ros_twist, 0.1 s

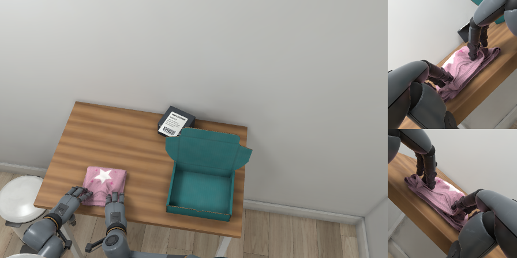R 496 82 -1, 40 17 -90, 84 34 43, 96, tips 17 -13 122, 29 106 123, 6 107 125, -18 107 121. L 479 201 -1, 42 -6 -91, -90 12 -42, 96, tips 17 13 122, 29 -107 123, 6 -106 125, -18 -107 121. Base. Camera -11 -246 1323, 58 9 -81, 25 -97 8

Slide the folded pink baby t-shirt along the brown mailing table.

right_twist: {linear: {x: -0.011, y: -0.001, z: -0.006}, angular: {x: -0.01, y: -0.09, z: 0.00}}
right_gripper: {position: 0.096}
right_thumb: {thumb_x: 0.000, thumb_y: 0.000, thumb_z: 0.000}
right_index: {index_x: 0.000, index_y: 0.000, index_z: 0.000}
right_middle: {middle_x: 0.000, middle_y: 0.000, middle_z: 0.000}
right_ring: {ring_x: 0.000, ring_y: 0.000, ring_z: 0.000}
left_twist: {linear: {x: -0.013, y: 0.000, z: -0.006}, angular: {x: 0.00, y: -0.10, z: 0.00}}
left_gripper: {position: 0.096}
left_thumb: {thumb_x: 0.000, thumb_y: 0.000, thumb_z: 0.000}
left_index: {index_x: 0.000, index_y: 0.000, index_z: 0.000}
left_middle: {middle_x: 0.000, middle_y: 0.000, middle_z: 0.000}
left_ring: {ring_x: 0.000, ring_y: 0.000, ring_z: 0.000}
cmd_vel: {linear: {x: 0.000, y: 0.000}, angular: {z: 0.00}}
